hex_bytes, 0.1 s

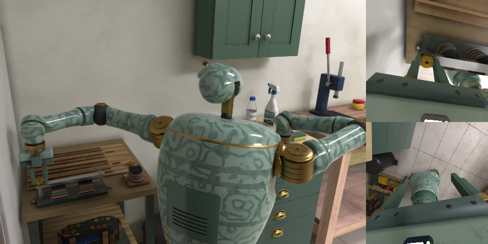R 428 628 1241, 0 100 0, 87 0 -49, 110. L -523 612 1062, 0 100 -1, 93 1 38, 30. Base. Camera 1564, 1 33 94, 100 -2 0

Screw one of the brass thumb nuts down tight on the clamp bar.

8008008008008008000007F78067FE7FF7FE820D08800800800
